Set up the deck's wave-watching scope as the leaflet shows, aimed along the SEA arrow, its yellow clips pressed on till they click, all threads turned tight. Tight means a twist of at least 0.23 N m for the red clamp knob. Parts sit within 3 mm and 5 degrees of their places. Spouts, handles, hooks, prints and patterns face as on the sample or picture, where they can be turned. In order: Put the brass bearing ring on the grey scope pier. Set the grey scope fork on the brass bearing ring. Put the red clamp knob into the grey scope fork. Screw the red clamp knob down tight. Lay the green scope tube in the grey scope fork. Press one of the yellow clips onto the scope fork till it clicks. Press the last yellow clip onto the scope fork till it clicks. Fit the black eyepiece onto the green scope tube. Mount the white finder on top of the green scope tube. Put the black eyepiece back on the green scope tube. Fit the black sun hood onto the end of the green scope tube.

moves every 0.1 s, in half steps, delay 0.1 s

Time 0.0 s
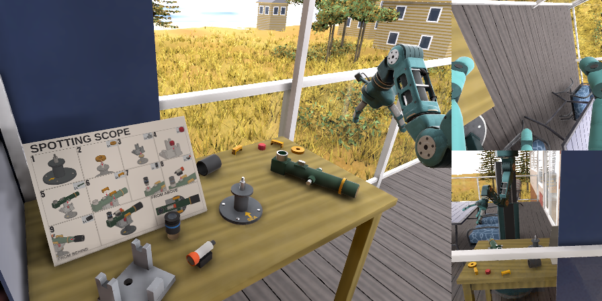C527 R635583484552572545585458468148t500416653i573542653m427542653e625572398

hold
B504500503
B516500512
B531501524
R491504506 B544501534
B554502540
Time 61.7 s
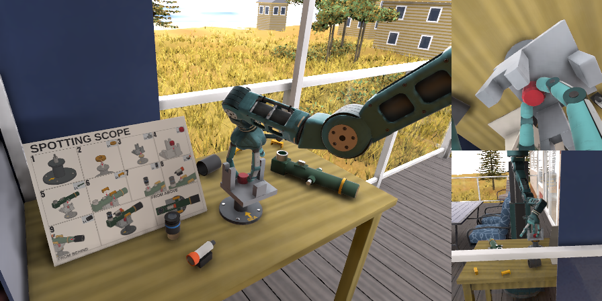C527 R521617441500600500444500417093t500387636i521512657m477514658e564559386

R502506498500538500500
R500506498500538500500
R500506500500538498500
R500504500500538498500
R498504500500538500500
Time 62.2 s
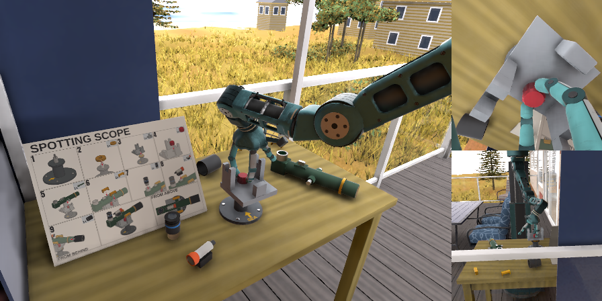C527 R522617440500600500419500441092t500387636i519511656m475514658e559553389

R498504500500538500500
R498504500500538500500
R496504501500538500500
R496504501500540500500m517490494
R496504501502540500500i491495497
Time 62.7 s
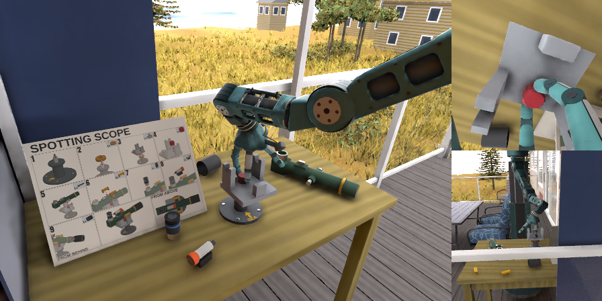C527 R522617439500600499405500470092t500387636i518510656m474515659e556547394

R494504501502536500500m518489494
R492502503500524500500i492496497
hold
R491502506
hold
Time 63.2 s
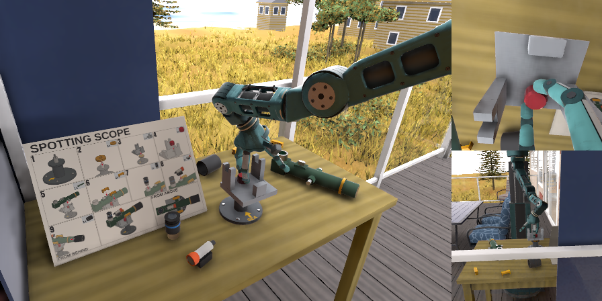C527 R523618438501600499401501486091t500387636i517510655m474515658e554542396

Ri510506500m498501500
Ri509505499m495503499
Ri509505498m493504498
Ri509505498m495503498
Ri511506498m500500499
Ri507504501
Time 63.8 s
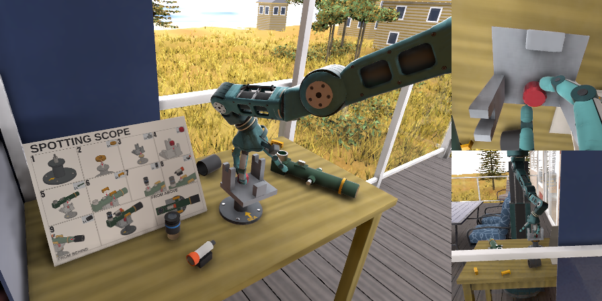C527 R522618439500600500401500487102t500387636i526515653m469518657e553542396

Ri502501501m502499499
Ri498499500m500500497
hold
hold
hold
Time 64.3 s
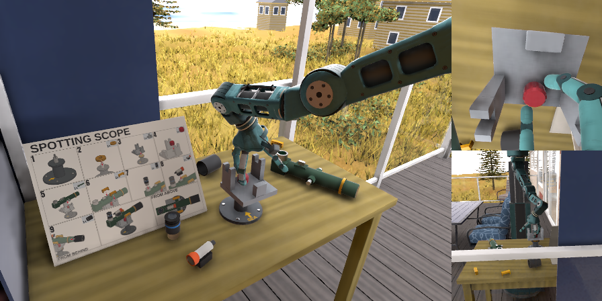C527 R522618439500600500401500487105t500388636i531518653m471517654e553542396

Rt500501500m499500499
hold
R500494502
R499466520501494504500t500499500
R503436542503488508500
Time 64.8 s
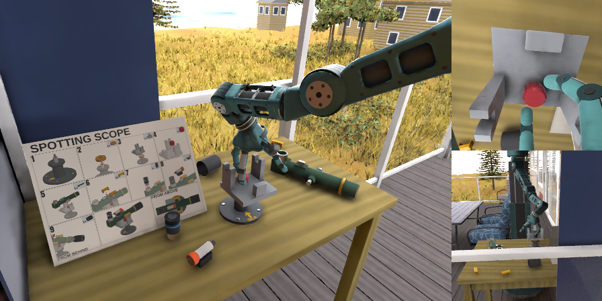C527 R522617439500600500401500486105t500389637i531518653m470517653e554543397

R516424560501482506500
R527430565499478504500t500501501
R519456544
R507484517500494500500t500501501
Rt500501500
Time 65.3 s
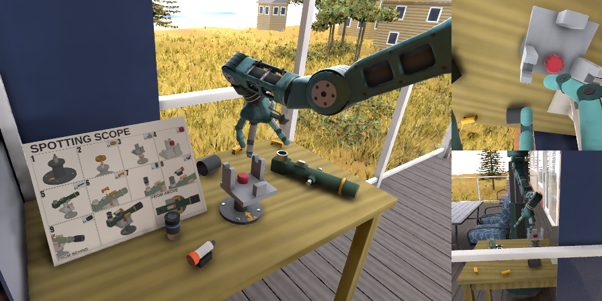C527 R526601452495600499404495473105t500388637i531518653m470517653e558543401

Rt500501500
hold
Rt500499499
R515488516500494500500t500525513i526515500m474515500
R539466542498480498500t500540515i530518500m469518500
